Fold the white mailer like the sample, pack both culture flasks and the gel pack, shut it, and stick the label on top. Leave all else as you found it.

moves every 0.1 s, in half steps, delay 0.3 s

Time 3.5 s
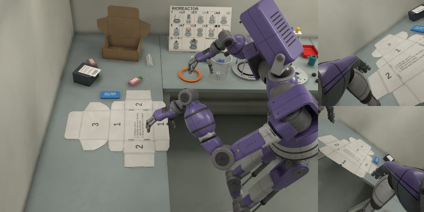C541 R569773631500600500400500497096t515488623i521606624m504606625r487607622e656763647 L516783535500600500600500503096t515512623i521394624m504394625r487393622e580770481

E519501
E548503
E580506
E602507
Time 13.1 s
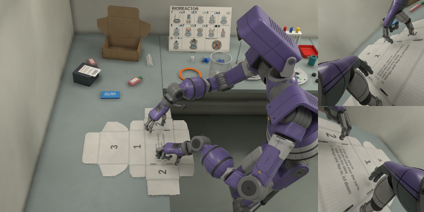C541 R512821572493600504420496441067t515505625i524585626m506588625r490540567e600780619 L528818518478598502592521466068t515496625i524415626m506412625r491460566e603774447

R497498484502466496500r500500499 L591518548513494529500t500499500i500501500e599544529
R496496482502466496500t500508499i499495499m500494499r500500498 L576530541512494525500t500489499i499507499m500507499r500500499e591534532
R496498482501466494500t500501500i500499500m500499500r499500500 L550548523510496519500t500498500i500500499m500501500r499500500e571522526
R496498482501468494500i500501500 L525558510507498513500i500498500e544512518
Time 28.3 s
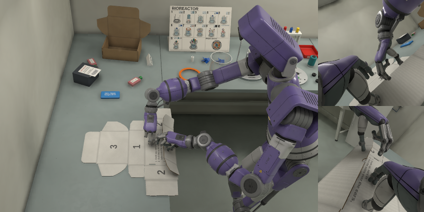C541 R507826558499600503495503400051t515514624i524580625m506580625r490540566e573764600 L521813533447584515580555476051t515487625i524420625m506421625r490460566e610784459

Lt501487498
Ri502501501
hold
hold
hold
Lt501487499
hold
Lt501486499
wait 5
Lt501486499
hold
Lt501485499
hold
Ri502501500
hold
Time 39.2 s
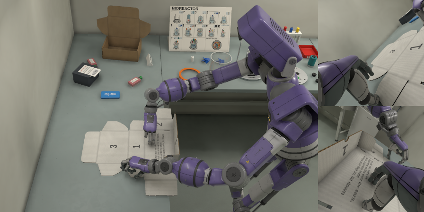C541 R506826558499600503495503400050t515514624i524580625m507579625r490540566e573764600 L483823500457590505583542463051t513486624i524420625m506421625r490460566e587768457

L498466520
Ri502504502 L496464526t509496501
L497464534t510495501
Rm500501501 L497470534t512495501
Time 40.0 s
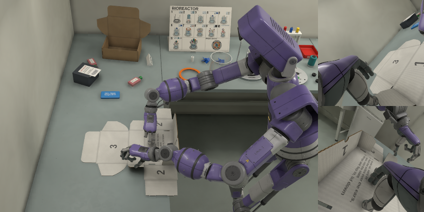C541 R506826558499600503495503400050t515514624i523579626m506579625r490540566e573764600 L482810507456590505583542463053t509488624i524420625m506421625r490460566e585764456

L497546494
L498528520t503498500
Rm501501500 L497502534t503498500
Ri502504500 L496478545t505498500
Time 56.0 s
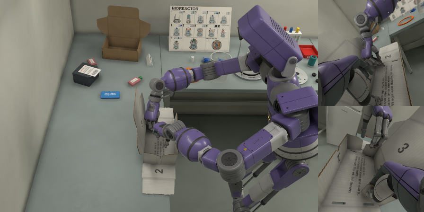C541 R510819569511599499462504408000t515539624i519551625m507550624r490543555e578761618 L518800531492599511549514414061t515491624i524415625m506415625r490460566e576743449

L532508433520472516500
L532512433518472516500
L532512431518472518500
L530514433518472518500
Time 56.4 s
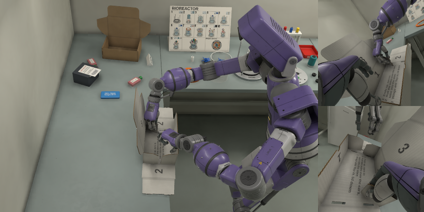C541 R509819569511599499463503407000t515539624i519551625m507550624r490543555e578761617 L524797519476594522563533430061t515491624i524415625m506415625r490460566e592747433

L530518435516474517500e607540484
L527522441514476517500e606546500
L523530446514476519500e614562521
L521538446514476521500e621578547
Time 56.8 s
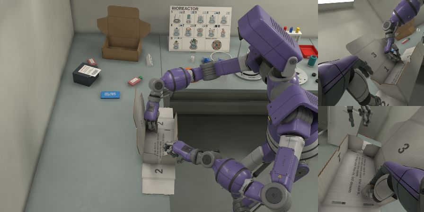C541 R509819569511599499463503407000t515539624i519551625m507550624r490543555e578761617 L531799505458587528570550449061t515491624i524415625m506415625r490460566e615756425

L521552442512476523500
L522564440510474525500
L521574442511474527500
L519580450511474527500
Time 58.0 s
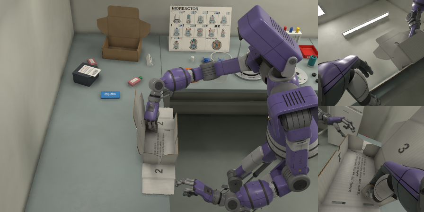C541 R509819569511599499463504407000t515539624i519551625m507550624r490543555e578761617 L542826480415549519548587489061t515491624i524415625m506415625r490460566e658793476

R514528503
R520528502
R520526502
hold
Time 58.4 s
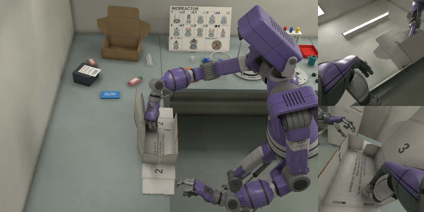C541 R510819569511599500463504407000t514539624i519551625m507550624r490543555e578761617 L542826480415550519549587489061t515491624i524415625m506415625r490460566e658793476

hold
hold
L496460500500500498500t500505500i500495500m500495500
R510524499 L492426501500500496500t500511500i500489500m500490500
L482438504497500486500t500515500i500485500m500485500
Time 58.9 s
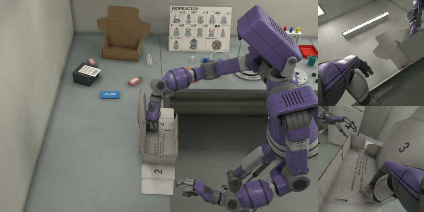C541 R511819569510599501463504407000t513539624i519551625m507550624r490544555e580762619 L541826480415550519549587489061t515491624i524415625m506415625r490460566e658793476

L469468507494498478500t500516499i500485499m500484500
L457488508491498471500
L451498511491498469500
L449504509493498467500
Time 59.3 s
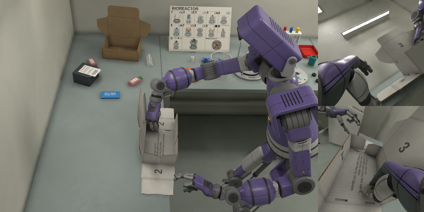C541 R511819569510599501464504407000t513539624i519551625m507550624r490544555e580762619 L540816481418554518553584488083t515502625i524403626m506404625r490460566e661790469

L449506509491496465500
L448506507491496465500
L450506507491498465500
L450508507491498465500
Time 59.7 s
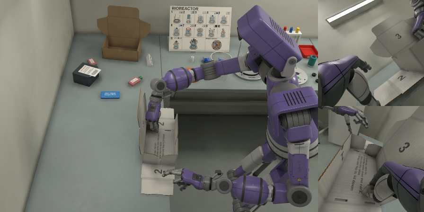C541 R511819569510599501463504407000t513539624i519551625m507550624r490544555e580762619 L530815483432572513570570485096t515512623i524394624m506394625r490460566e650786451

L450508505491496465500
L448506507490498463500
L447506509490498463500
L447506511491498465500
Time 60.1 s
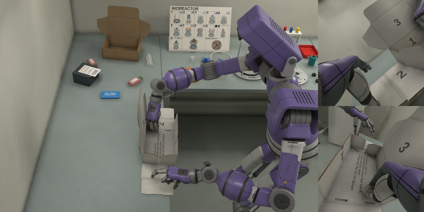C541 R511819569510599501463504407000t513539624i519551625m507550624r490544555e580762619 L521817484452587506586548483096t515512623i524394624m506394625r490460566e628776438

L449506511491498467500
L453508508491498471500
L457516508494498478500e437484538
L467526507497498486500
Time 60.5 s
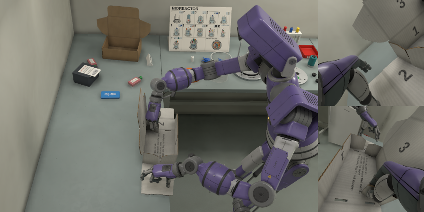C541 R511819569510599501463504407000t513539624i519551625m507550624r490544555e580762619 L511819485477597499596522482096t515512623i524394624m506394625r490460566e607770439

L474534506
L486540505
L494536501
L498524500
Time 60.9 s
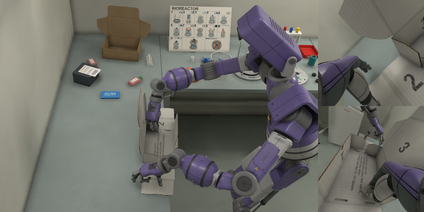C541 R511819569510599501463504407000t513539624i519551625m507550624r490544555e580762619 L502822486494600494598505483096t515512623i524394624m506394625r490460566e594767447

L504522498
R506522501 L514520495500498502500t502496502
R502520502 L524518494500496502500
R500516502 L529520493500494502500t503497501
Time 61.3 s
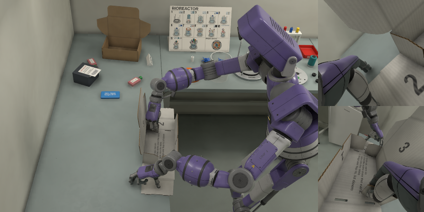C541 R511819569511599501464504407000t513539624i519551625m507550624r490544555e579762619 L500827487495600494598504483096t514515622i524394624m506394625r490460566e591768451

R498514502 L529522493500492504500
R494512503 L529520491500492504500t504502500
R494512503 L529522493500494502500t505505499
R496520504 L520522494500496504500t504505499
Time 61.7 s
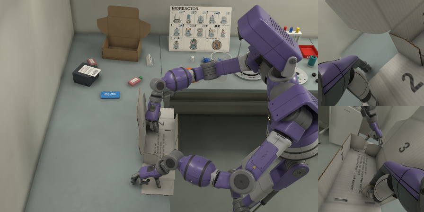C541 R511819569511599501464505407000t514539624i519551625m507550624r490544555e579762619 L503827487496600494599503485096t513509624i524394624m506394625r490460566e593768450

R498528504 L514520497t504508498
L508500495t504507498
L508480497t502500500i500505501m500503500
R501528506 L516464497501502516500t499490501i500511501m500508500
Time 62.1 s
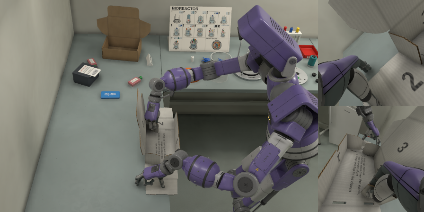C541 R510819569512599500464505407000t514539624i519551625m507551624r490543555e578761617 L507826486496600494599503490096t514508624i524394624m506394625r490460566e597770448

L530462495504504526500t498489501i500514501m500512500
L541478492507504531500t498488500i500512500m500512500
L545486492509504533500t499489500i500504500m500512500
L550490493509506535500t499495500i500504500m500505500e585506464
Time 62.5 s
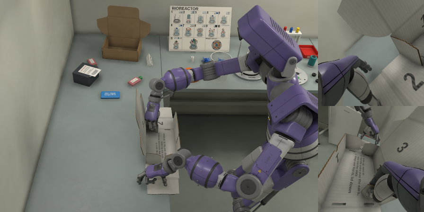C541 R510819569511599500464504407000t514539624i519551625m507550624r490543555e578762618 L509822486492599494599508490093t517507624i524401626m506397625r490460566e600769445

L550490495509506535500t500496500i500504500m500505500e588508472
L548490496509506535500t500496500i500502500m500501500r500500499e591516487
L548492496507506535500t501487500i500504500m500506500r500500498e597524503
L548492494508504537500t500499500i500501500m500501500r499500500e604530520
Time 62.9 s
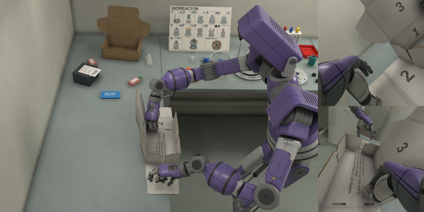C541 R510819569511599500464504407000t514539624i519551625m507550624r490543555e578761617 L519817484468595500594532487067t515494625i524411626m506412625r490460566e616771436

L548492494510504537500t500503500r500500501e613542546
L544494496509506535500m500499500e618554579
L539500492507506533500
L535522489505504530500
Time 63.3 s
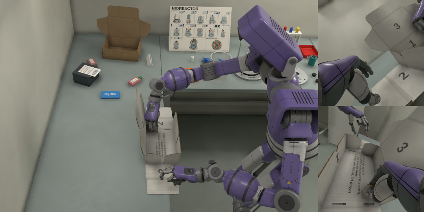C541 R510819569511599500464504407000t514539624i519551625m507550624r490543555e578761618 L529814484444583507582556486055t516486625i524416626m506416625r490460565e636775436

L531546487504502526500e556560690
L527564489506502526500e512542668
L523570492507504528500
L514556497504502522500
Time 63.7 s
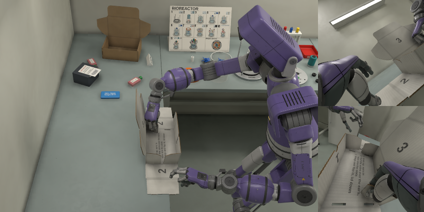C541 R510819569511599500464504407000t514539624i519551625m507550624r490543555e578761617 L537813482426566515564575487061t515491625i524415626m506415625r490460566e659788460

L504524498503500510500
L498506500
hold
hold
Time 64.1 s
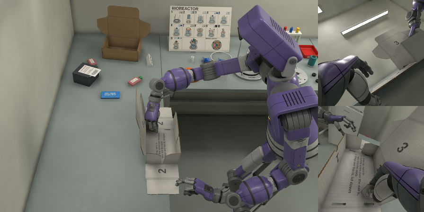C541 R510819569511599500464504407000t514539624i519551625m507550624r490543555e578762618 L542825481416550518549586489061t515491625i524415626m506415625r490460566e658794486

hold
L476502502e486502483
L456502504e469506473
L446500501e461506469
L452494500e467504471
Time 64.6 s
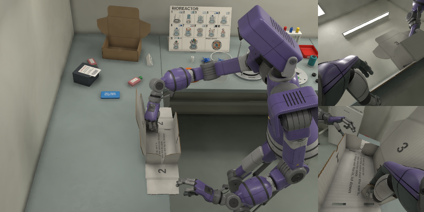C541 R510819569511599500464504407000t514539624i519551625m507550624r490543555e578762618 L542826481415550519548587489061t515491625i524415626m506415625r490460566e657794487

L468472501
L486452503
L493432509497500494500
L491420515497502488500
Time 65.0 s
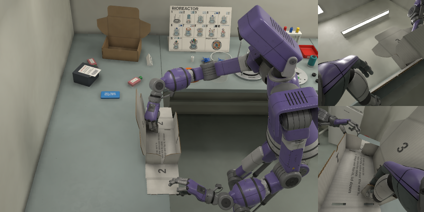C541 R510819569511599500464504407000t514539624i519551625m507550624r490543555e578762618 L533825481415550519548587489061t515491625i524415626m506415625r490460566e650795481

L490418527497502484500
L488418539496500482500
L487424551496500480500
L487432559496500478500
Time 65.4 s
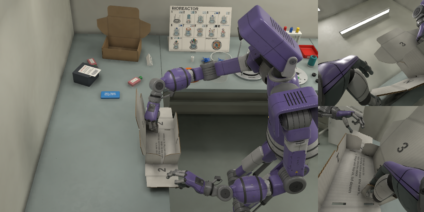C541 R510819569511599500464504407000t514539624i519551625m507550624r490543555e578762618 L531812482418554518552584488062t515492625i524415626m506415625r490460566e654793471

L486444564496498476500
L486456568494498476500
L486466570494500478500t500499499
L488474569494502480500t500498499
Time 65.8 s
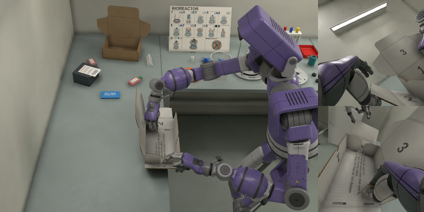C541 R510819569511599500464504407000t514539624i519551625m507550624r490543555e578762618 L530795493426565517563576486063t515492625i524415626m506415625r490460566e646783446

L490482567497502484500
L490490563499498488500
L490498563499488490500t501499500e458532570
L490508561499478488500t502499501
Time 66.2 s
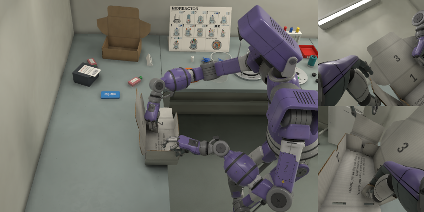C541 R510819569511599500464504407000t514539624i519551625m507550624r490543555e578762618 L528787509438577513575564483062t514492624i524415626m506415625r490460566e625781445

L489518551499476486500
L488526541498476482500
L487530531498480478500
L484534526499484472500
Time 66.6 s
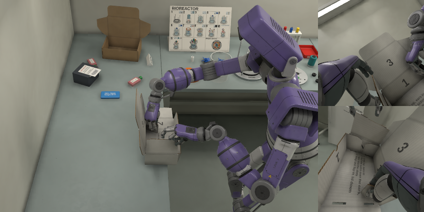C541 R510819569511599500464504407000t514539624i519551625m507550624r490543555e578761617 L527787520443581508581558489061t514491624i524415626m506415625r490460566e618786457

L484536518499490468500t503501500
L483532512501498464500t503502500e454486520
L486528499501506464500t503502500e452480498
L487524489499512466500
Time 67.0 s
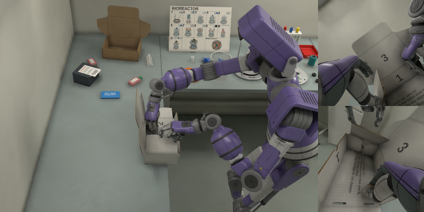C541 R510819569511599500464504407000t514539624i519551625m507550624r490543555e578761617 L525793528458591499591542502060t514490624i524415626m506415625r490460566e611790476

L491518491499512472500t502503500
L492512497500512480500t501503500
L492512501498512482500t500503500
L492512501499514484500
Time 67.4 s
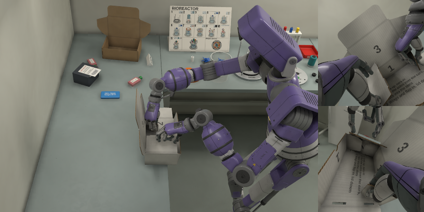C541 R510819569511599500464504407000t514539624i519551625m507550624r490543555e578762618 L524798527480598500598520498060t517490624i524415626m506415625r490460566e603787475

L492514497499522486500t499501500
L491514493497530486500t498499500
L491516489497536486500
L491516489497538488500
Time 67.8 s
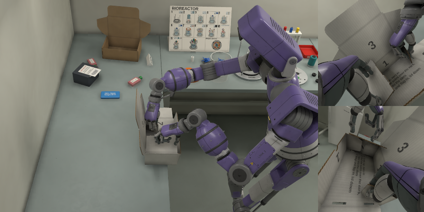C541 R510819569511599500464504407000t514539624i519551625m507550624r490543555e578762618 L524800527494600501599506488063t517493624i524414626m506415625r490460566e599784475

L491514485495538490500
L489510485497538492500
L489510485498538496500
L489508489500538500500i500502500
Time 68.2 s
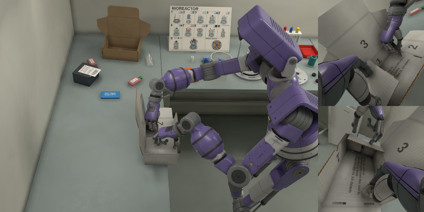C541 R510819569511599500464504407000t514539624i519551625m507550624r490543555e578762618 L523803525503600498593496464063t515492624i524414626m506415625r490460566e596781470

L491510489502538500500
L489510491502538502500i500503500
L489512491507536507500
L489516493513534511500t500499500
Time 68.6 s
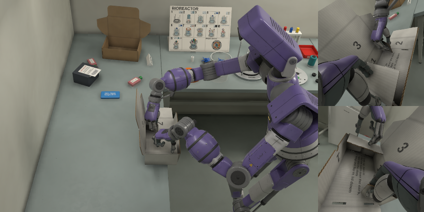C541 R510819569511599500464504407000t514539624i519551625m507550624r490543555e578762618 L522804522505600496579494439063t515492624i524413625m506415625r490460566e593777465

L489518495519530512500
L490520497521528514500t500497500i500503500m500503500
L488520499519530514500t500496500i500502500m500502500
L486522499513532513500t500489500i500505500m500505500r500500498
